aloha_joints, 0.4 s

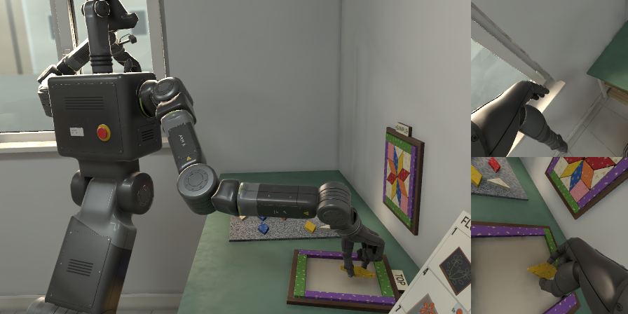R joints -45 30 84 65 78 -67 -55, -59 -752 42, 1 0 -100, 84 -55 0, 18, tips 15 24 125, 15 70 125, 7 44 70, -10 41 63, -21 40 57. L joints 103 50 -57 119 83 -109 64, 386 198 479, 0 0 -100, -100 0 0, 96, tips 15 12 123, 21 -106 124, 4 -106 125, -13 -107 122, -28 -104 102. Torso joints 365. Base. Camera -929 -822 527, 89 39 -23, 39 -92 -4
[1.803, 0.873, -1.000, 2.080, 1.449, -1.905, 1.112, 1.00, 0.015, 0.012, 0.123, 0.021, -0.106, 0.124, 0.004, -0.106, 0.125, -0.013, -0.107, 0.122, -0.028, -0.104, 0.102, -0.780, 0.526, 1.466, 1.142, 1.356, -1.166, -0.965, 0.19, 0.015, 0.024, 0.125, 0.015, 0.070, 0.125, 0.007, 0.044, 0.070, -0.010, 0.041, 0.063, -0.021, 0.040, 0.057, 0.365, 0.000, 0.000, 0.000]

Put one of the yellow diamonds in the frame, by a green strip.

[1.803, 0.873, -1.000, 2.080, 1.449, -1.905, 1.112, 1.00, 0.015, 0.012, 0.123, 0.021, -0.106, 0.124, 0.004, -0.106, 0.125, -0.013, -0.107, 0.122, -0.028, -0.104, 0.102, -0.766, 0.539, 1.456, 1.101, 1.343, -1.141, -0.977, 0.04, 0.015, 0.028, 0.124, 0.015, 0.066, 0.125, 0.007, 0.044, 0.071, -0.010, 0.041, 0.062, -0.021, 0.040, 0.057, 0.365, 0.000, 0.000, 0.000]
